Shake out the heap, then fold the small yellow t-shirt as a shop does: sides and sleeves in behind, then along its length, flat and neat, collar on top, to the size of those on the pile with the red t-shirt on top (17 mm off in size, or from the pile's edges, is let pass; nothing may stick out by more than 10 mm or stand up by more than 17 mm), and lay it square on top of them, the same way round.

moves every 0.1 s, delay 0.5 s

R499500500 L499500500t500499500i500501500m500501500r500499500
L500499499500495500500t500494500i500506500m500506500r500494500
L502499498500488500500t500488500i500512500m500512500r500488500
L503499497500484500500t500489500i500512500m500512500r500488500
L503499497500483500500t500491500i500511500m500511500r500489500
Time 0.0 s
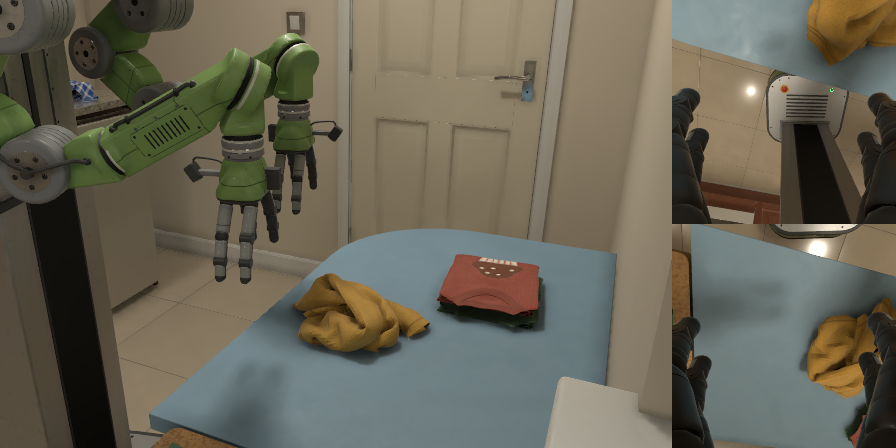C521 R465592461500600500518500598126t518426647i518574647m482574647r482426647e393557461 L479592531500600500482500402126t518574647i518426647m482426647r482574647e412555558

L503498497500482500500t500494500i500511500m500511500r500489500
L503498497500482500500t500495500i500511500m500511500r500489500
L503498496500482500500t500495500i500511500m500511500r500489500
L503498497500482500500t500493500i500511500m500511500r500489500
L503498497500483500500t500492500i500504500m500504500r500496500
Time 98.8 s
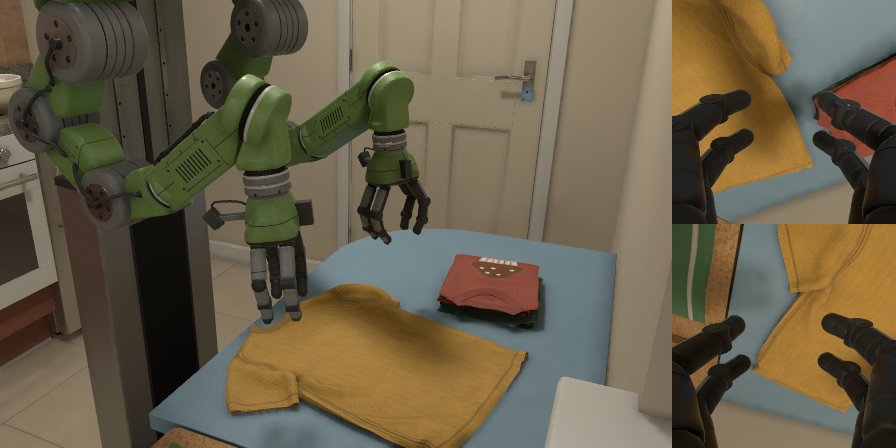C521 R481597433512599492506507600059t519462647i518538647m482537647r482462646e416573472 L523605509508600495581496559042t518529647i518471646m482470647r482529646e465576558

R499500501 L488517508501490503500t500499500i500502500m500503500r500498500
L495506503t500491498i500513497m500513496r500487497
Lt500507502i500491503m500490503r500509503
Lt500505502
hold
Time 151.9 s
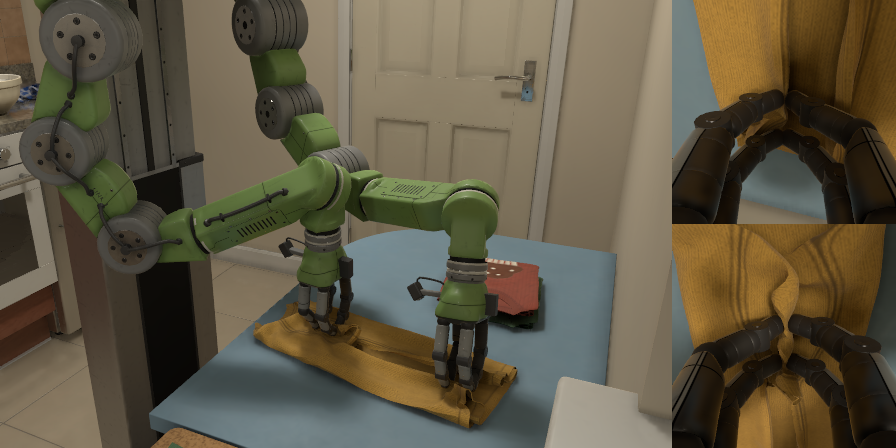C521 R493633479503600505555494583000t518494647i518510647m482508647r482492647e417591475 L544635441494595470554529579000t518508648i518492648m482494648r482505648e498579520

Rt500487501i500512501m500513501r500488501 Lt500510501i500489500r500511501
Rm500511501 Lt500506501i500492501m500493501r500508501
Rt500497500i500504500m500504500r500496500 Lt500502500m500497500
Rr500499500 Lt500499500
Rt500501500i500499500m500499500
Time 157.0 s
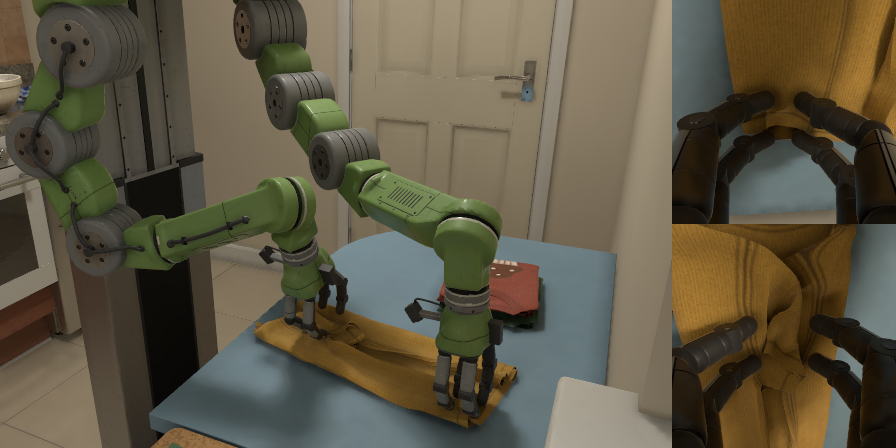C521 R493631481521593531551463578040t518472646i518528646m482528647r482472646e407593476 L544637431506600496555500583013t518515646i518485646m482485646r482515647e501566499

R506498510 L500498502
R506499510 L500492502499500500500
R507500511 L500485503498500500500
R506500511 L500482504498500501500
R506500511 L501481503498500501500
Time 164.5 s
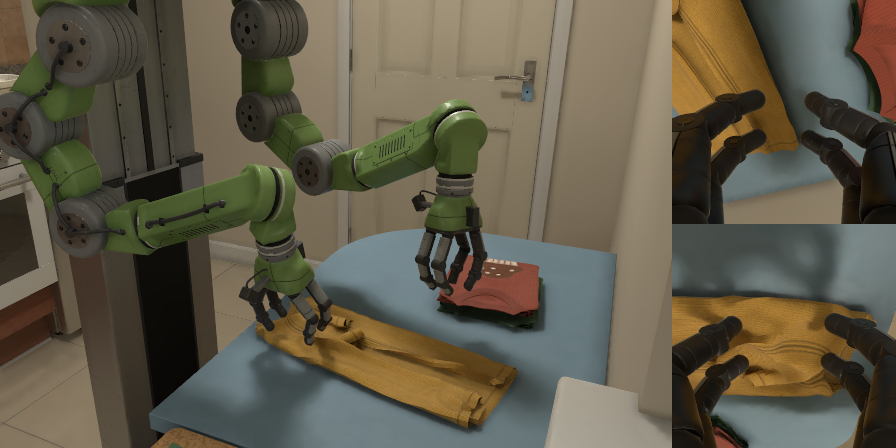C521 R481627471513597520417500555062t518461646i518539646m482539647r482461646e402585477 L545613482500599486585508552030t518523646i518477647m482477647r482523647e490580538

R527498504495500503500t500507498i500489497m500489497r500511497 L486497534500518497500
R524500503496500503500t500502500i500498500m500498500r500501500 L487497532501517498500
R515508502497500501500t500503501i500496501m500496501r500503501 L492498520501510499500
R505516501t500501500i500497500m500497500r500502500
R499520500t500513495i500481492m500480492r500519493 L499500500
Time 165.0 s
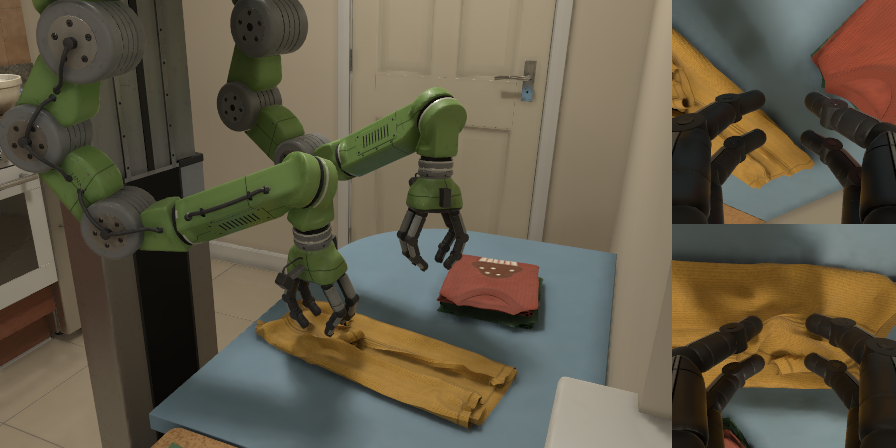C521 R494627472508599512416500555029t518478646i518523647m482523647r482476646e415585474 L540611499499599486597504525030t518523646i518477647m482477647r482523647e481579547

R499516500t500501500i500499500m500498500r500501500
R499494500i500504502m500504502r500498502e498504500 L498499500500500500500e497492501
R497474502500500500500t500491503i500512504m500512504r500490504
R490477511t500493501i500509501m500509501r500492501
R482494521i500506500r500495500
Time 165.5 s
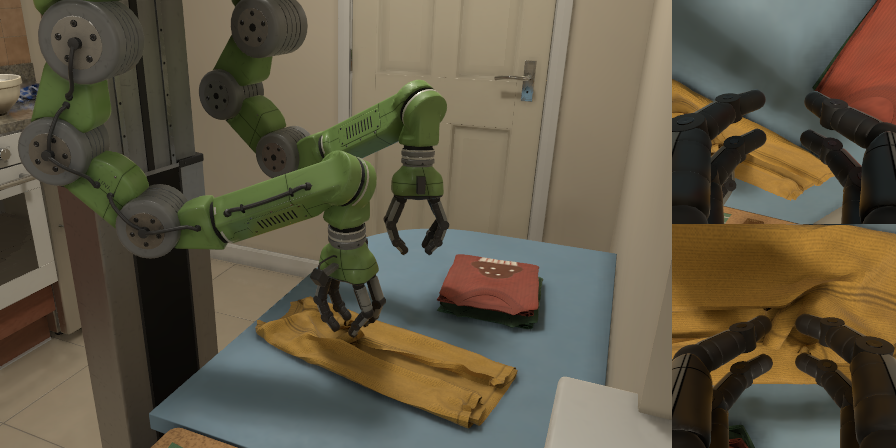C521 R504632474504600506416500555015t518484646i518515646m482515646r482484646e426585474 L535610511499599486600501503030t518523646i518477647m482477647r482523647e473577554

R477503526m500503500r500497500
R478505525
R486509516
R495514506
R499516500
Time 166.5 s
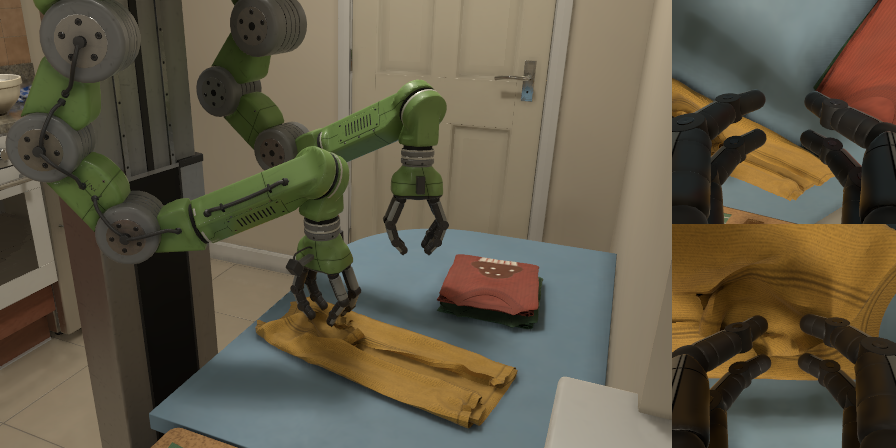C521 R494632485504600506416500555024t518480647i518520646m482519646r482480646e417588475 L535610511499599486600501503030t518523646i518477647m482477647r482523647e472575554

R477499485
R478501485
R486507491
R494514497
R499517500
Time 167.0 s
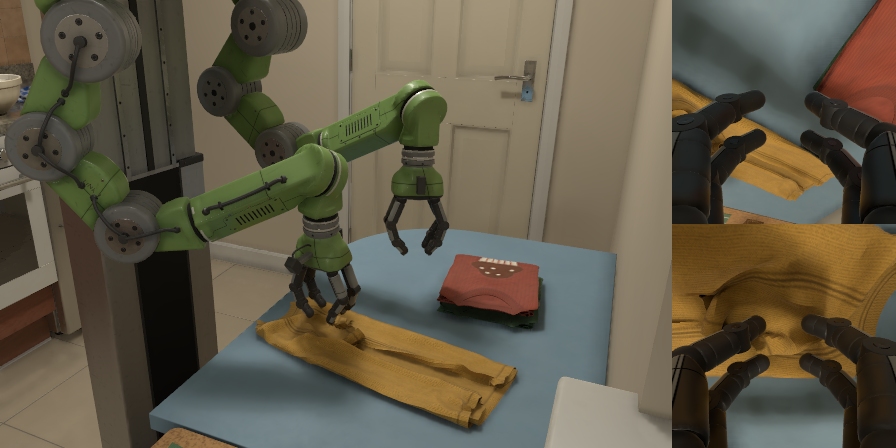C521 R493629484504600506416500555028t518478647i518522646m482521647r482479646e416587475 L535610511499599486600501503030t518523646i518477647m482477647r482523647e472575554

R500514500
R500496500
R499478500
R499479501
hold
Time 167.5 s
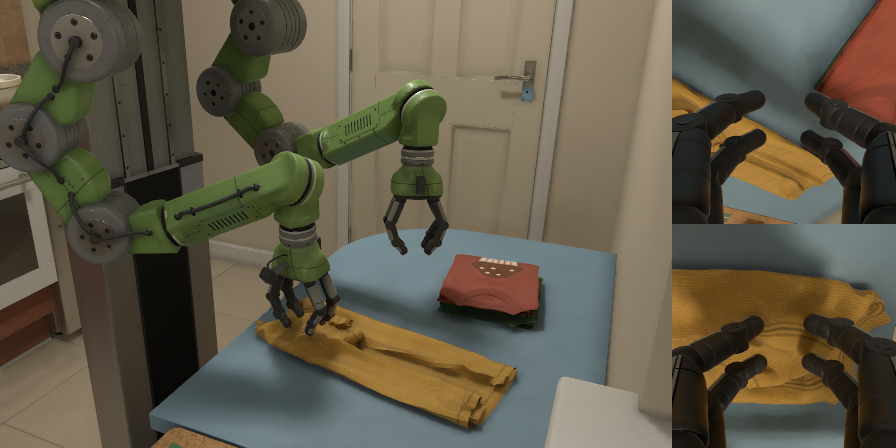C521 R484632478504600506416500555030t518477647i518523646m482523647r482477646e407588475 L535610511499599486600501503030t518523646i518477647m482477647r482523647e472575554

hold
hold
R496498500501500499500 L485503501499505499500
R493495501501500497500 L470507501498510498500
R490494502501500497500 L462509500497512498500
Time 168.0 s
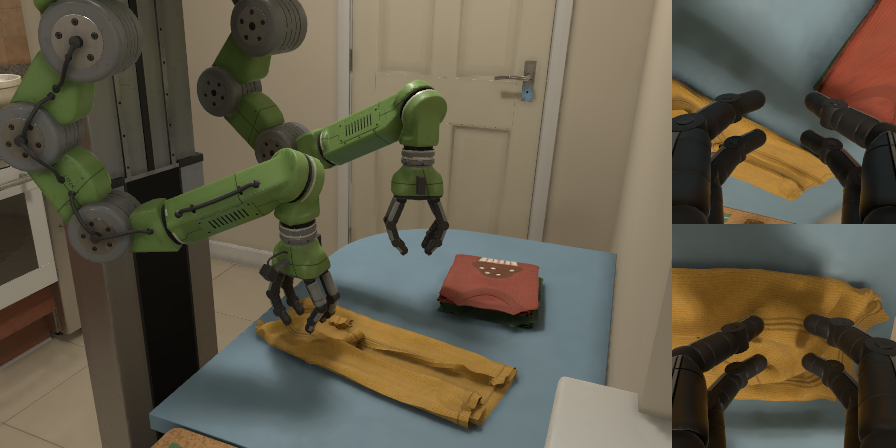C521 R484628478504600506416500555030t518477647i518523646m482523647r482477646e408586475 L535610511499599486600501503030t518523646i518477647m482477647r482523647e472575554

R490494503501500497500 L462508500497512498500
R491495502501500497500 L463508500498512499500
R491495501501500497500 L464509500498512499500
R492495502501500497500 L464509500497511499500
R491496502501500497500e484494501 L464509500497511498500e480510524
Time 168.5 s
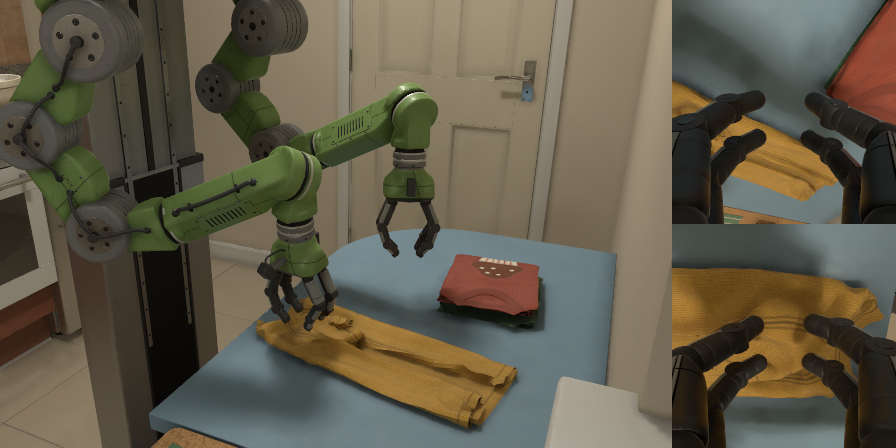C521 R483627478506600507416501555030t518477647i518523646m482523647r482477646e404586475 L527612511500599484600499494030t518523646i518477647m482477647r482523647e464578559

R488499506501500496500e478494500 L464510498497512497500
R486501509501500494500 L463512495496513497500
R485502511500499493500 L462512494496513497500
R485502512500499493500 L463512493496512497500
R485503512501499493500 L464513493496512497500
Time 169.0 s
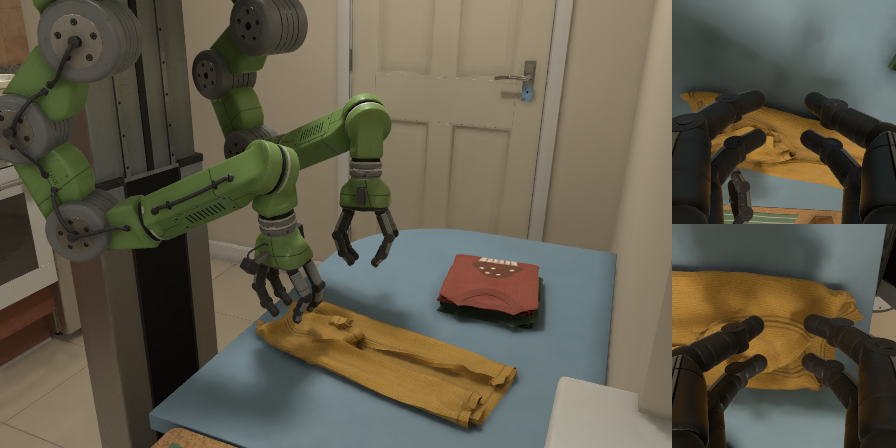C521 R479625479511599509417505555030t518477647i518523646m482523647r482477646e399586475 L510617510499598480597496475030t518523646i518477647m482477647r482523647e453580568

R486502510501500493500 L466511494496511497500
R491502506501500496500 L479507497497507498500
L492502499498503500500
R500500500
hold
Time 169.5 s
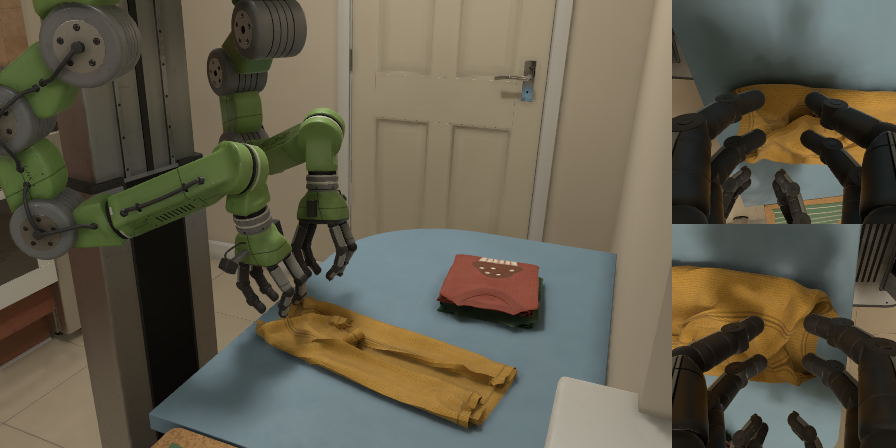C521 R472625483521597510417513554030t518477647i518523646m482523647r482477646e385584474 L490622507501597475588487454030t518523646i518477647m482477647r482523647e448583584

hold
hold
L501500499
hold
hold
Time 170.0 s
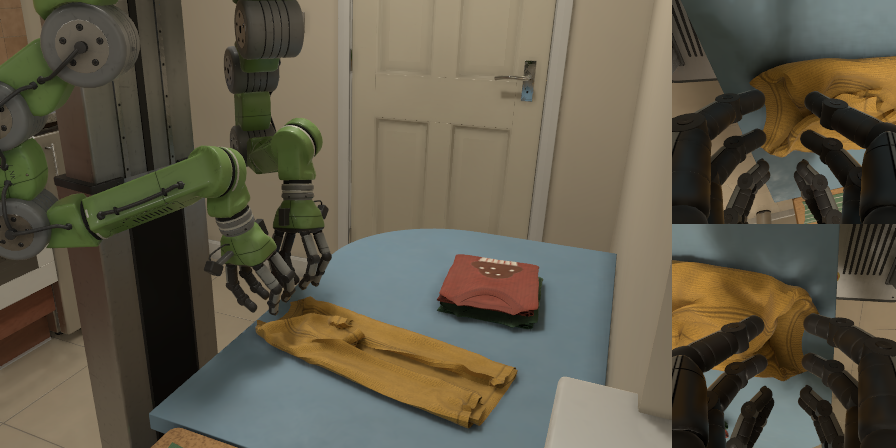C521 R468626486527596511418517554030t518477647i518523646m482523647r482477646e377583471 L481625505501596470582483446030t518523646i518477647m482477647r482523647e451583593

hold
R498505501t500495500i500505500m500505500r500495500 L498505501t500505500i500495500m500495500r500505500
R496510502 L496510502
R495512503e496499498 L495512502e503505507
R496511503 L495511502
R497510502 L497510501
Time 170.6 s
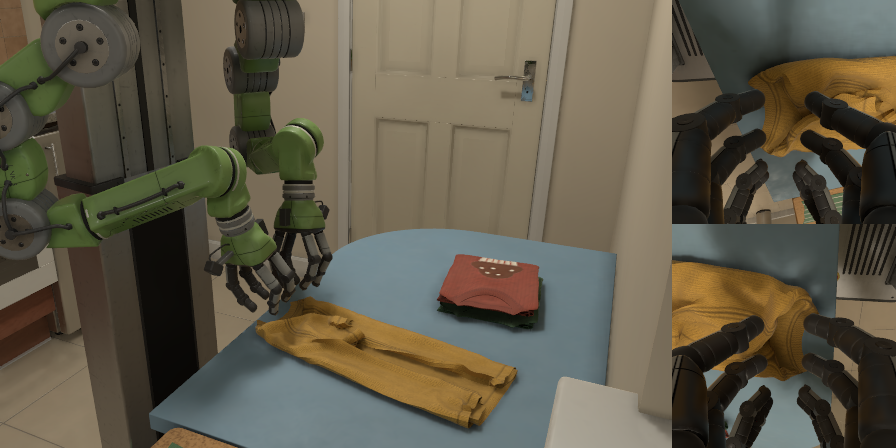C521 R468626486527596511418517554030t518477647i518523646m482523647r482477646e377583471 L481626505501595470582483446030t518523646i518477647m482477647r482523647e451583592

R499509501 L499509500
R500508500 L500508500
R500508500 L500508500
R500507500 L500508500
R500507500t500503500i500498500m500497500r500503500 L500507500t500498500i500503500m500503500r500497500
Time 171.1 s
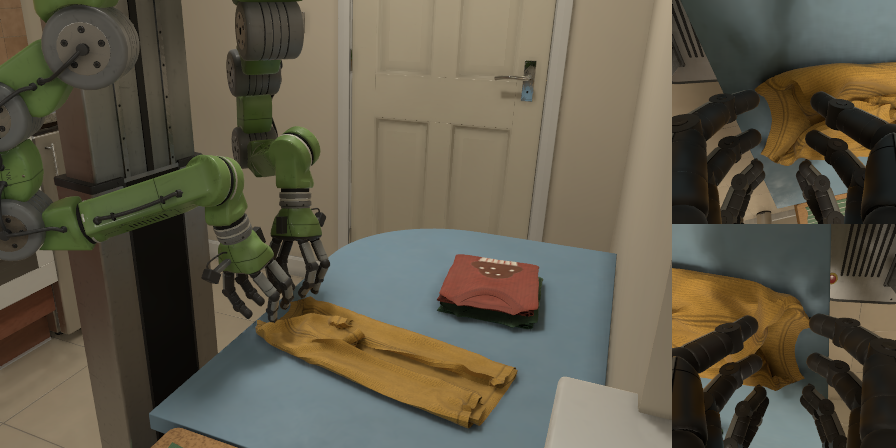C521 R466631487527596511418517554040t518472647i518528646m482528647r482472647e374583470 L479630506501595470582483446040t518528646i518473647m482472647r482527647e452584595

R501505499t500505500i500496500m500495500r500505500 L501505500t500496500i500505500m500505500r500494500
L502502499i500505500m500505500
R502501499t500505500i500496500m500495500r500505500 Lt500496500i500505500m500505500r500494500
R502500499t500505500i500496500m500495500r500505500 L502500499t500496501i500505500m500505500r500494500
R502500498t500505500i500496500m500495500r500505500 L502501499t500496500i500505500m500505500r500494500
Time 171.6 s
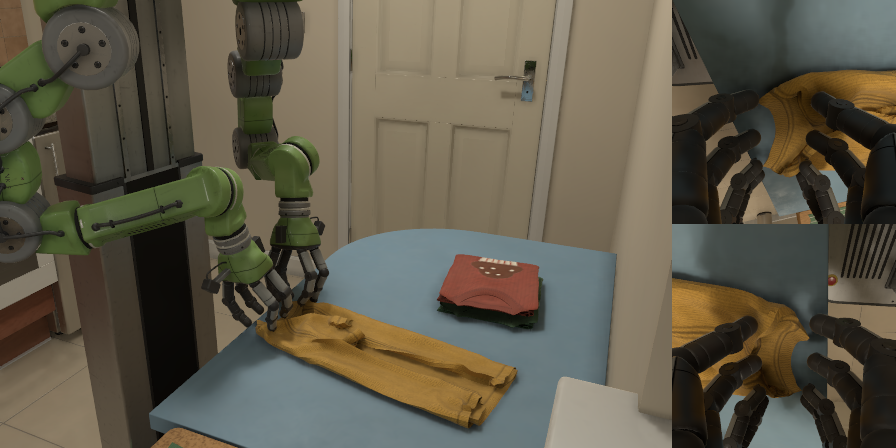C521 R466635487527596511418517554040t518472647i518528646m482528647r482472647e374584469 L479635506501595470582483446040t518528646i518472647m482472647r482528647e452585596

R502500498t500505500i500496500m500495500r500505500 L502501498t500496500i500505500m500505500r500494500
R502501499t500505500i500496500m500495500r500505500 L502500498t500495500i500505500m500505500r500494500
R502501499t500505500i500496500m500495500r500505500 L502500499t500495500i500505500m500505500r500494500
R502500499t500505500i500496500m500495500r500505500 L502500499t500495500i500505500m500505500r500494500
R502500498t500505500i500496500m500495500r500505500 L502500499t500495500i500506500m500505500r500494500
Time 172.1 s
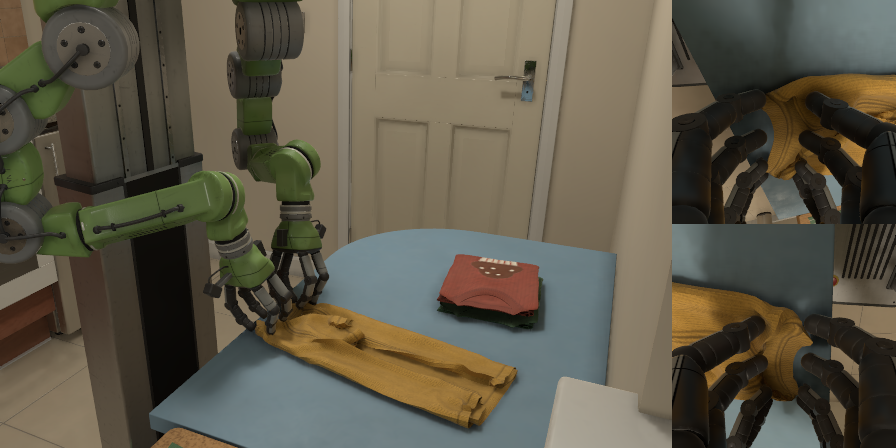C521 R467636487527596511418517554028t518479647i518523646m482522647r482478647e374584470 L480636505501595470582483446028t518523646i518479647m482479647r482520647e451585595

R502500498t500505500i500496500m500495500r500505500 L502501499t500495500i500506500m500505500r500494500
R502501499t500505500i500496500m500495500r500505500 L502501499t500495500i500506500m500505500r500494500
R502501499t500505500i500496500m500495500r500505500 L502501498t500494500i500506500m500505500r500494500
Rt500505500i500495500m500495500r500505500 Lt500494500i500507500m500505500r500494500
R501500499t500506500i500495500m500495500r500505500 L501500499t500494500i500507499m500506500r500494499
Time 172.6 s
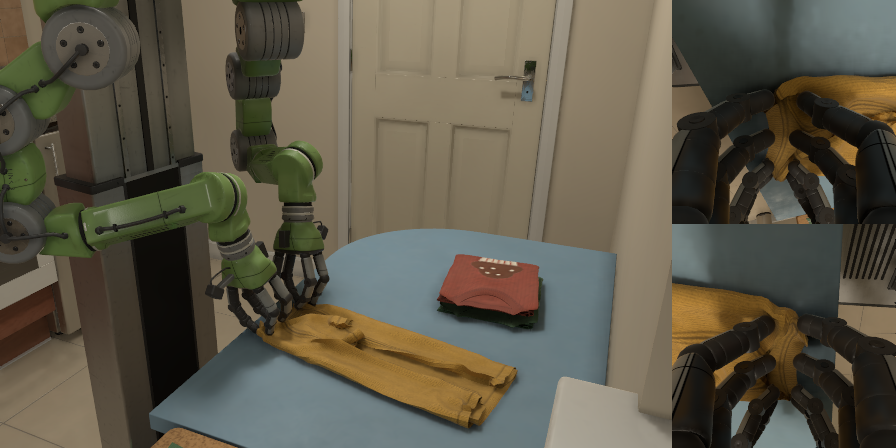C521 R468636486527596511418517554014t518487647i518517646m482514647r482486647e375585471 L481636505501595470582483446014t518516647i518486647m482486647r482511647e451586593

R501501499t500506499i500494500m500494500r500505500 L501500500t500493499i500508499m500507499r500495499
Rt500507499i500493499m500494499r500506499 Lt500497499i500505498m500508499
Rt500504498i500496498m500496498r500504498 Lt500491496i500513495m500511495r500488495
Rt500514493i500481492m500482491r500518491 Lt500481490i500527485m500525486r500474485
Rt501524486i500467482m500469480r500531480 Lt501472484i500539474m500536475r500462473
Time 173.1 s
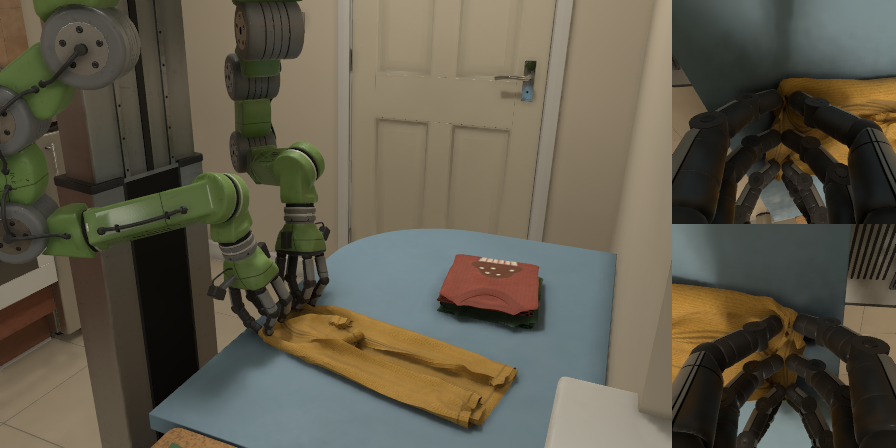C521 R469636486527596511418517554005t518493647i518514647m482507647r482493647e376585472 L482636504501596470582483446003t518510648i518491648m482491648r482505648e451586592

Rt501529481i500459474m500461472r500539472 Lt501470481i500542470m500539471r500459469
hold
Ri500460475 Lm500538472r500460470
R500499500 L501499499
R501494499 L501494499
R502489498t500527483i500461477m500464475r500536475 L502489499
R503486498t500521488i500469484m500471482r500528483e504504502 L502486499e501504495
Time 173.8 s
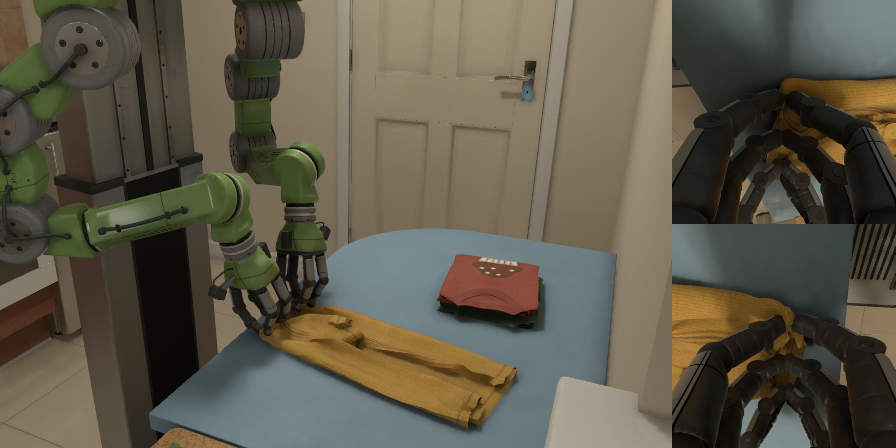C521 R469636485527596511418517554001t518497647i518513647m482505647r482495647e376585472 L482636504501596470582483446000t518508648i518492648m482494647r482504648e451586592

R504485498t500515493i500479491m500480490r500520490e506506502 L503485498e502506493
R506481496499500499500e509507502 L505481495500500499500e501503495
R508477494498500498500e511504503 L508477493499500498500e504499489
R509477493e512502503 L509477493499500498500e504500487
R509477493499500499500e514501504 L510477492499500498500e504502485
R513476491 L512476491
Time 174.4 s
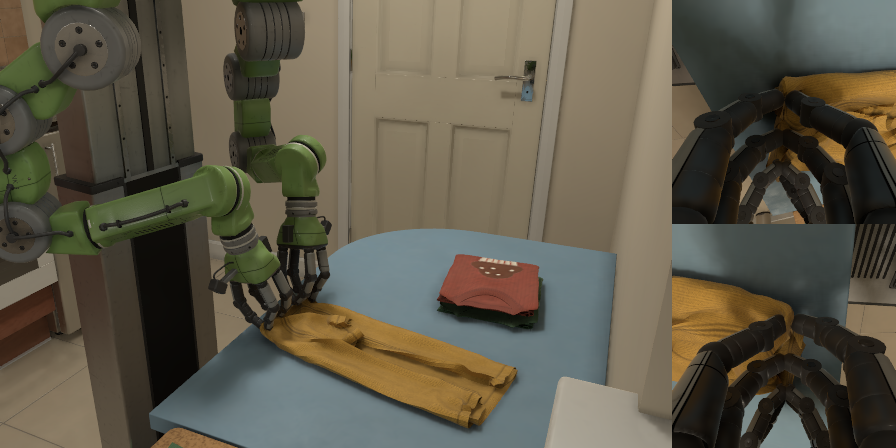C521 R470633485527596511418517554001t518496647i518513647m482505647r482495647e377585472 L482632504501595470582483446000t518508648i518492648m482494647r482504648e451587591

R515477490 L514476489
R516477489 L515476489
R515476489 L516476489
R515476489 L516477489
R516477488 L516478488
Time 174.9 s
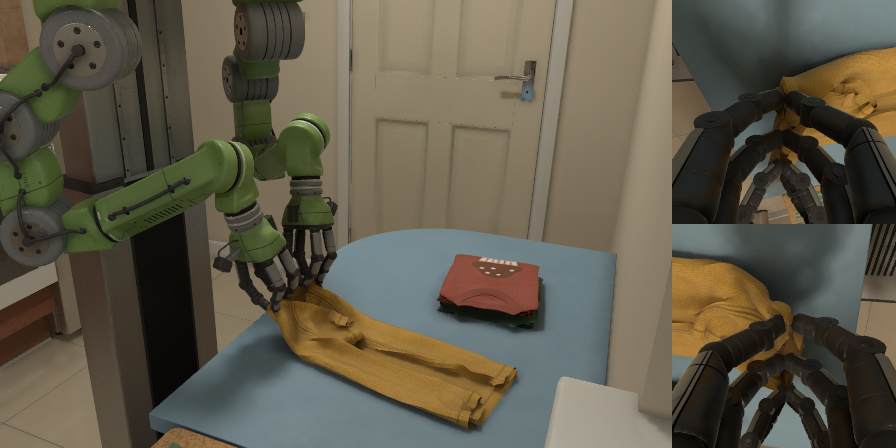C521 R474620481530595509418521554001t518496648i518513647m482505647r482495647e385588475 L487620500504595469582479446000t518508648i518492648m482494647r482504648e453588583

R519479486 L519479486
R521481484500500501500 L521481484501500501500
R522482484501500501500 L522482484
R522482483501500501500 L522482484501500501500
R522482483 L522481483500500501500
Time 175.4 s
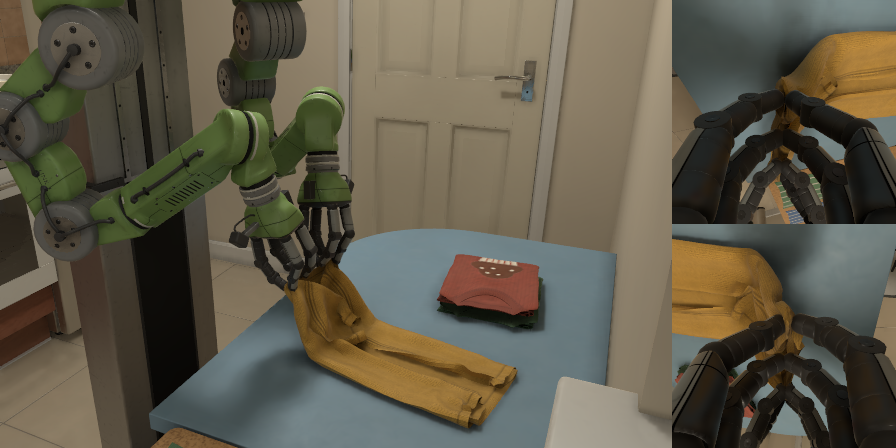C521 R483608476530595509418520554001t518496648i518513647m482505647r482495647e399585476 L495607495503595469582479446000t518508648i518492648m482494647r482504648e458585569

R518484486500500501500 L518484486500500501500
R510491493 L510491493
hold
R498499501500500499500
R498499501
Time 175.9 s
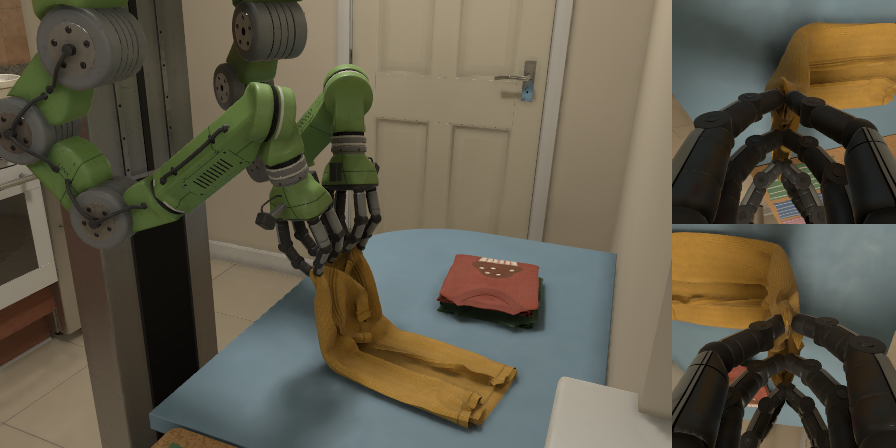C521 R493599468528595510418518554001t518496648i518513647m482505647r482495647e412580475 L506599487502595470582482446000t518508648i518492648m482494647r482504648e466580558

hold
Re495492501 Le497489504
hold
hold
Le497489504
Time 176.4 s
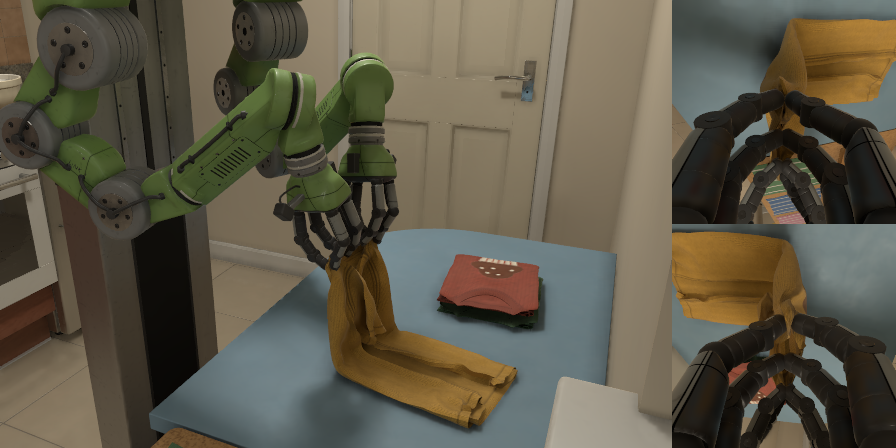C521 R498595465527596511418517554001t518496648i518513647m482505647r482495647e418576473 L511594484501596470582483446000t518508648i518492648m482494647r482504648e470577552

hold
hold
hold
hold
hold
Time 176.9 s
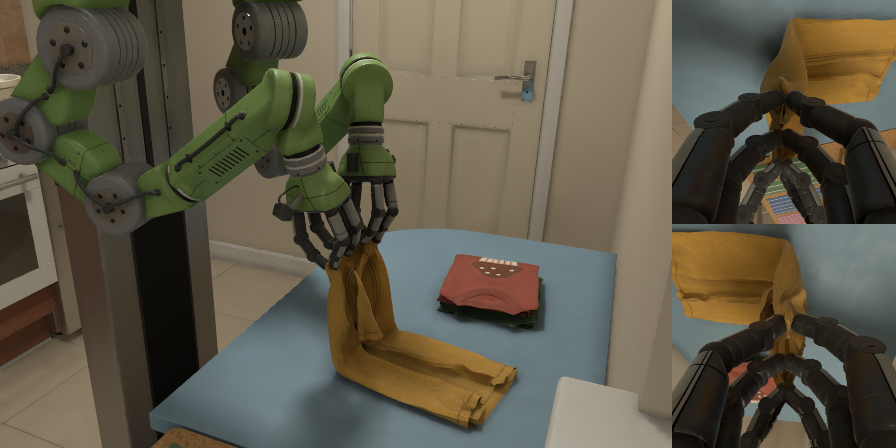C521 R498595465528595511418518554001t518496648i518513647m482505647r482495647e417574474 L511594484501595470582482446000t518508648i518492648m482494647r482504648e470577552

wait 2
R510498493501500501500 L509497493501500501500
R520496485502500502500 L520495484502500502500
R526494480502500503500 L526494480502500503500
R526494479501500503500 L526495480
R525494480501500502500t500516491i500476489m500478488r500522488 L526494481501500502500
R524495482501500502500t500519489i500473486m500474485r500526485 L524495482501500502500
R522501483501501502500t500521487i500469484m500471482r500529482 L522501483501500502500
R521508483501501501500t500524486i500466481m500468479r500532479 L522509484501499502500
R521513484502500501500t501526484i500463478m500465476r500535476 L522512484502499502500
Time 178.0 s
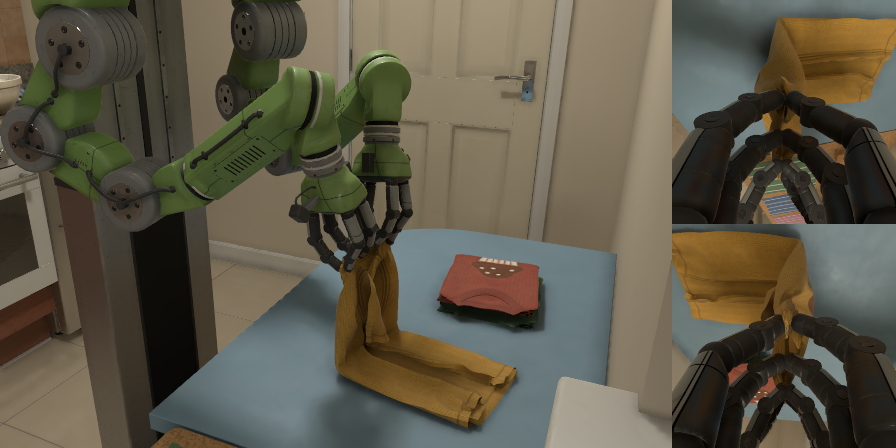C521 R507593459524596513417513554001t518496648i518513647m482505647r482495647e429570469 L519593477497596473583487445000t518508648i518492648m482494647r482504648e479572543

R522513483502500502500t501528481i500460474m500462472r500538472 L522513484502500502500
R522513484501500502500 L521513484501500502500
R521513484501500502500i500460475r500537473 L521514484501500502500
R519516486501500502500 L519516486501500502500
R517519488502500502500 L517519488501500502500
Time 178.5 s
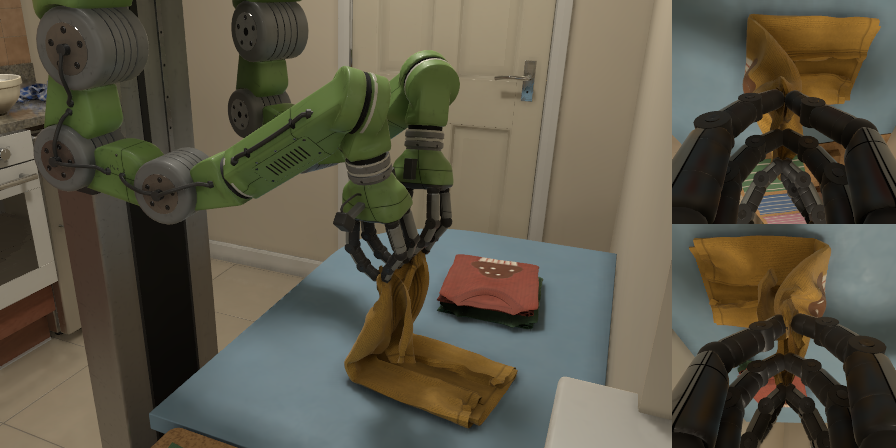C521 R519595449520597516417508555001t518497647i518513647m482505647r482495647e443567463 L532594468493597476583492445000t518508648i518492648m482494647r482504648e490569532

R515521489 L516521489501500501500
R515521488501501501500 L516522489501499501500
R515522488501501502500 L515522488501499502500
R516521488501500502500 L515521489501500502500
R513520490501500502500 L513520491501500501500
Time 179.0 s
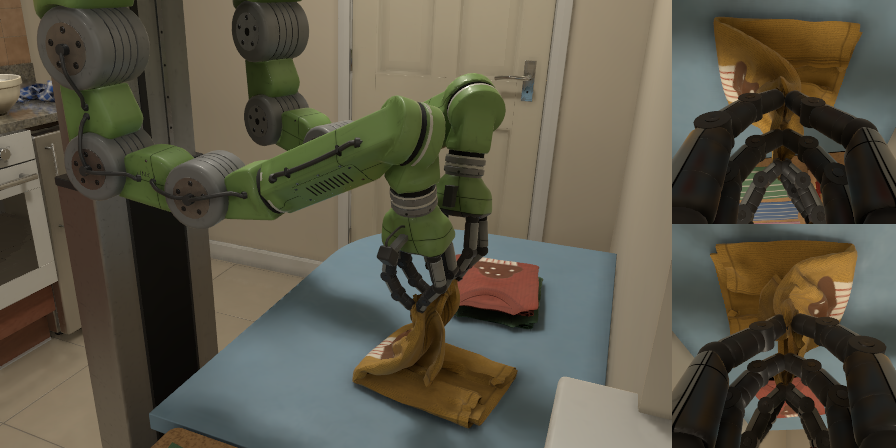C521 R531603441514597519416501555001t518497647i518513647m482505647r482495647e455566457 L543602460488597479583499445000t518508647i518492648m482494647r482504648e500568523

R510518493 L511519493500500501500
R508517495500500500500 L509518494500500501500
R508517495501500500500e506501497 L508517494e509486492
R509518494501500501500e514495492 L508517494501499500500
R509516494e513490492 L508515495
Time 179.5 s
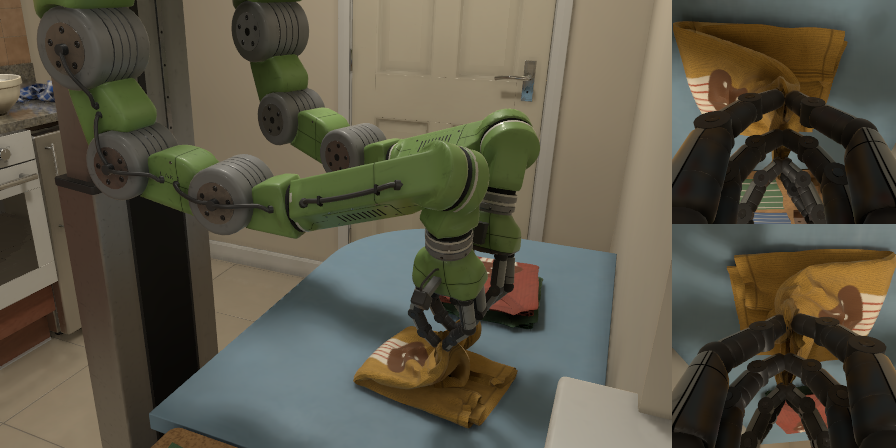C521 R540614435510597522416496555001t518497647i518514647m482505647r482495647e464565452 L552614454483597482583504445000t518508647i518492648m482494647r482504648e508567517

R505510496e507493495 L505511497500500500500
R501502499e503497498
Rt500525484i500463478m500465476r500534476e500500499
Rt500520489i500471485m500473484r500527484
Rt500514493i500478491m500480490r500519490
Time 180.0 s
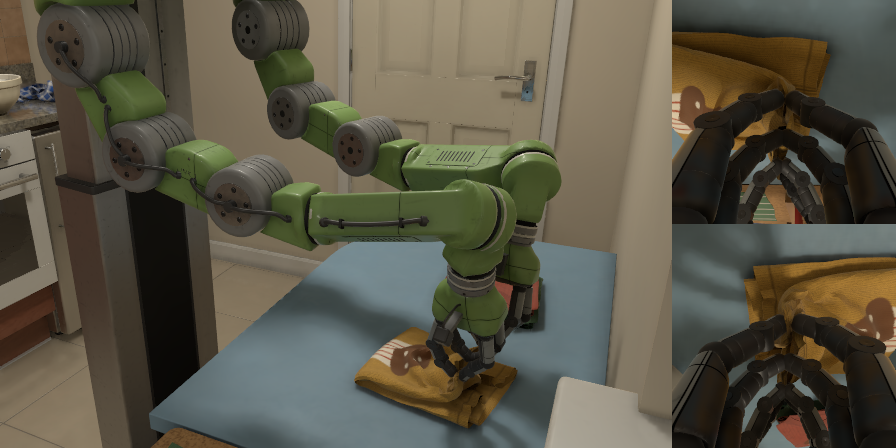C521 R544623432508597524416494554001t518497647i518514647m482505647r482495647e469564449 L557623450481597483583507445000t518508647i518492648m482494647r482504648e512563514

hold
Ri500478490m500480489 L500499501
hold
hold
hold
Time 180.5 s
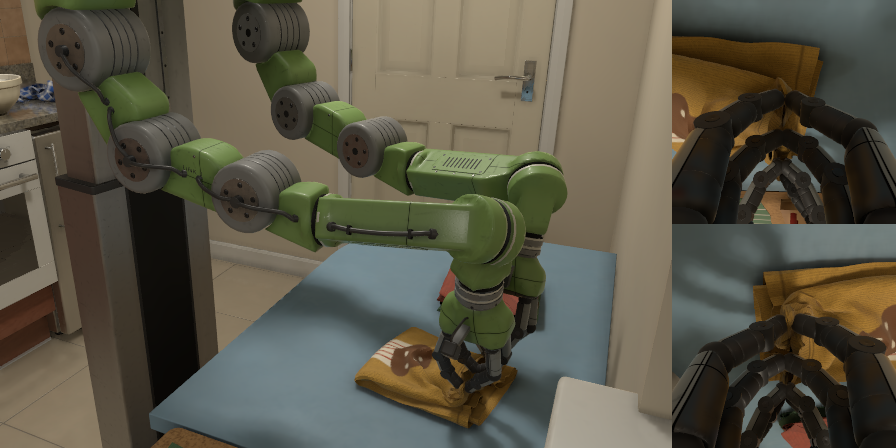C521 R546626431508597524416493555001t518497647i518514647m482505647r482495647e470563448 L558626449481597483583507445000t518508647i518492648m482494647r482504648e513564513

R500501499e502493498 L501501500e503492498
R501503496499500499500 L503503499499500499500
R502504495498501498500 L505504499498500498500
R502504495498501498500 L504505499498500498500
R502503495499500497500 L505503499499500497500
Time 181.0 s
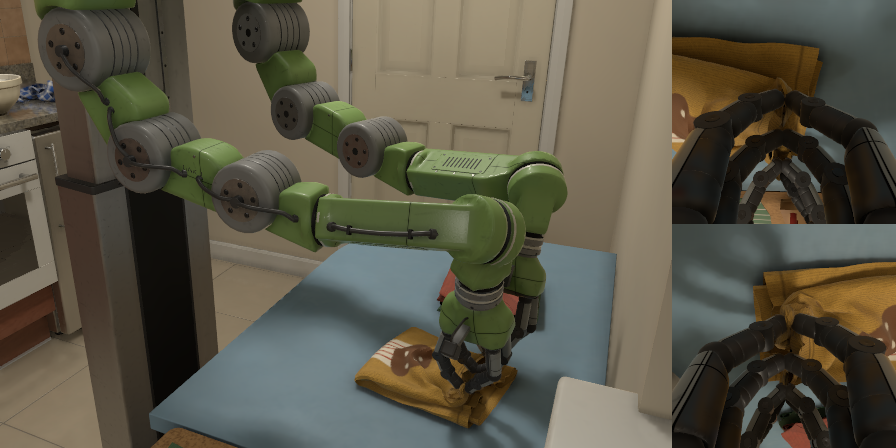C521 R546626431508597524416493555001t518497647i518514647m482505647r482495647e470563448 L558626449481597483583507445000t518508647i518492648m482494647r482504648e513564513

R502503495499500497500 L504503499499500497500
R502505496 L503505499
R501507498499500499500 L501507499499500499500
R500508499499500499500 L501508499499500499500
R500508500 L501508500499500499500
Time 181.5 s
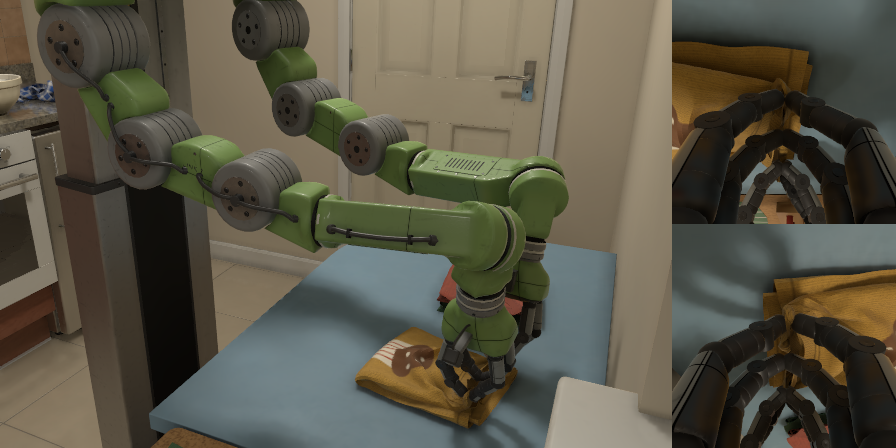C521 R547628428510597522417496555001t518496647i518514647m482505647r482495647e471562448 L561628448483597482583504445000t518508647i518492648m482494647r482504648e514563513

R500505500499500499500 L500504501
hold
hold
hold
hold
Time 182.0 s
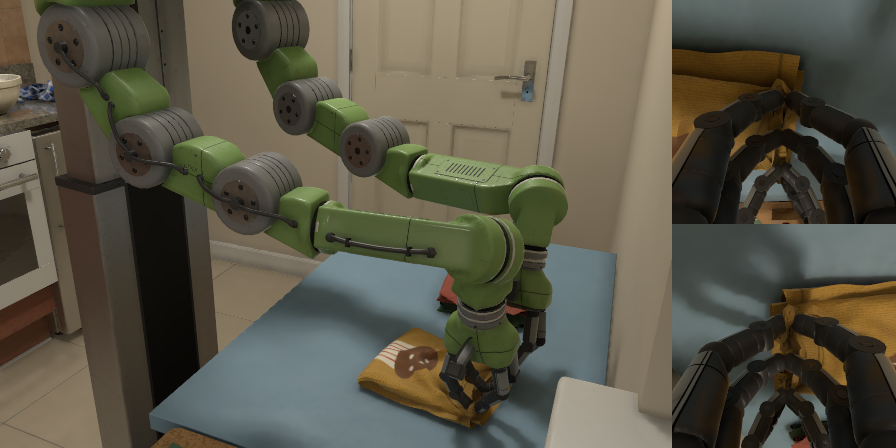C521 R549632427513597521417499555001t518496647i518514647m482505647r482495647e471563447 L562632447486597480583501445000t518508647i518492648m482494647r482504648e514564512

hold
Ri500479491 L500500500500500499500t500471482i500540471m500537473r500461471
R500499500t500507495i500485493m500489493r500511493 L501499500t500481489i500529482m500526483r500473482
R501499500499500499500t500494498i500497498m500503498r500497498 L501499500499500499500t500498496i500506494m500504495r500497494
R501499500t500487499i500504499m500512499r500488499 L501499501t501509499i500491498m500489499r500513498
R501499500499500499500t500487499i500506500m500512500r500488500 L501499501499500499500t501510500i500489499m500488500r500514500
R501498500499500498500t500489500i500508501r500490501 L502498500499500498500t500511501i500487500r500512501
R501498500t500496501i500504501 L501499500t500505501i500493501
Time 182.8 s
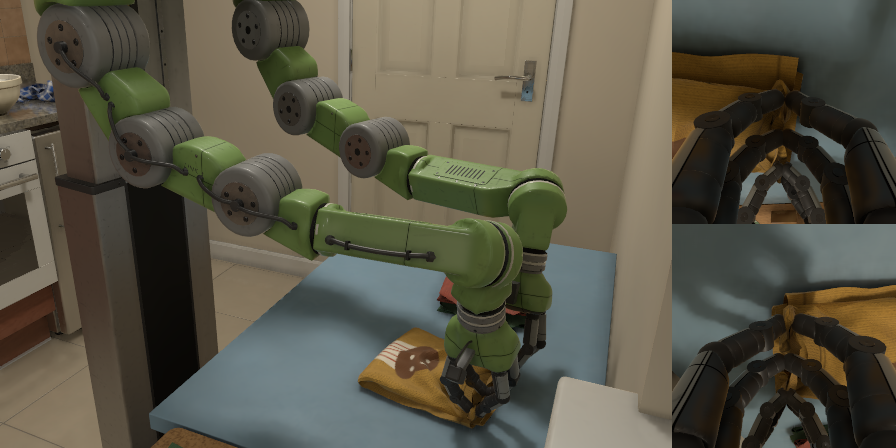C521 R549633427514597520417500555001t518496647i518514647m482505647r482495647e471564447 L563632447487597480583500445000t518508647i518492648m482494647r482504648e514564513

R501499500499500499500i500501500 L501499500499500499500t500501500i500498500
R503498499498500497500t500501500 L502498499498500497500t500499500
R504497498497500495500t500501500 L504497498497500495500i500501500
R505496497496500495500 L505496497496500495500t500499500
R505496496496500495500 L505496496496500495500
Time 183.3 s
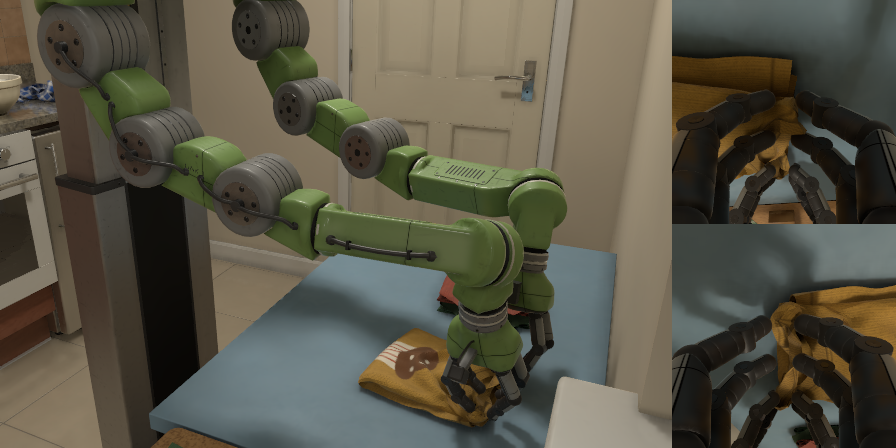C521 R550633426516597519417503555021t518481646i518518646m482517646r482483646e470564447 L564632447489597478583497445021t519519647i518482646m482483646r482517647e514564513

R505497496496500495500 L505497496496500495500
R505496496497500495500 L505496497496500495500
R502490497498500495500 L503490499497500496500
R498483499498500497500 L501483502498500497500
R497478499498500498500 L500478503499500497500
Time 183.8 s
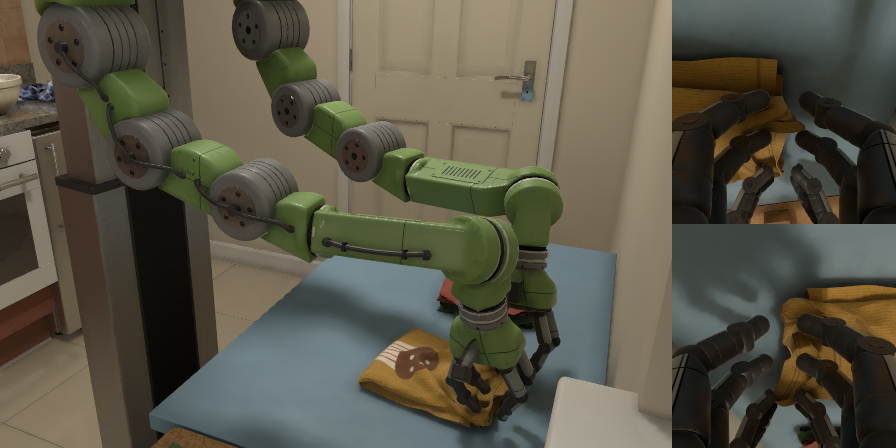C521 R553631425522597514417511555021t518482647i518518646m482518646r482482646e469566449 L567631445495596474583489445021t518518647i518481646m482482647r482518647e513567514

R495478500498500498500t500498500i500503500m500503500r500497500 L499478505t500503500i500498500m500497500r500503500
R483480502498500500500t500492500i500508500m500508500r500492500 L492480515501499498500t500508500i500492500m500491500r500508500
R470481504498500502500t500487500i500514500m500514500r500486500 L485481527503499498500t500514500i500487500m500486500r500514500
R463481506497501503500t500488500i500513500m500513500r500487500 L481482533504499499500t500512500i500487500m500488500
R462481507497501504500 L481481534504499499500m500492500
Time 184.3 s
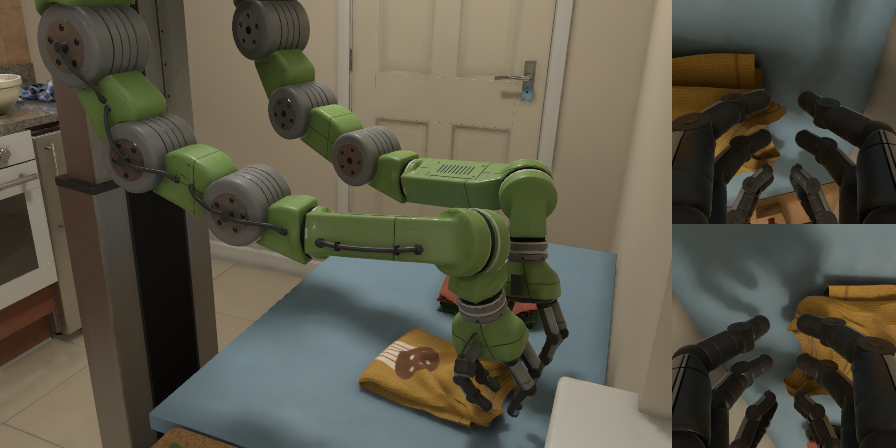C521 R555628423529595510418519554021t518482647i518518646m482518647r482482646e466568449 L569627444502595470582481446021t518518647i518481646m482482647r482518647e511569516

R463482506497501504500i500504500r500496500 L481482534504500499500i500496500r500504500
R463483506498501504500 L482482534505500499500
R463483506498501504500 L482482533505499499500
R463482506497500504500 L481482533505499499500
R462482506497500505500 L481482533505499499500
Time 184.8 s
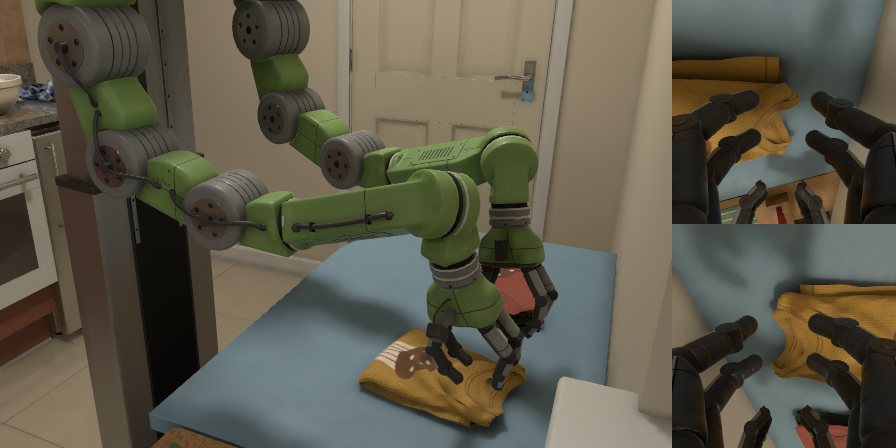C521 R542616424528596505419521554046t518469647i518531647m482531647r482469647e455572454 L563616455506596473582479446046t518532647i518469646m482469647r482531647e502573524

R465483506498501504500 L482483531505499499500
R478489504499501503500 L489490520
L496496508
hold
hold
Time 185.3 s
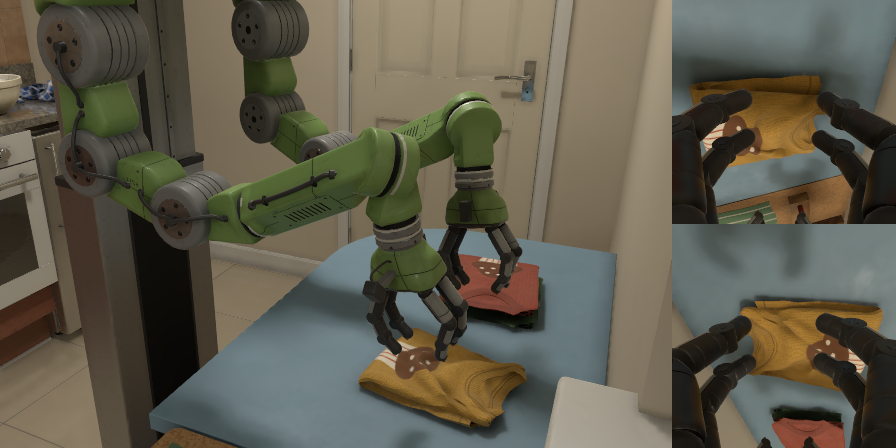C521 R523607426523597500418520554050t518467647i518533646m482533647r482467647e443573459 L554606473509597479582481446050t518533647i518467646m482467647r482533647e493574534

hold
L498499501
R497499502 L497499502
R497499502 L497499502
R498499501
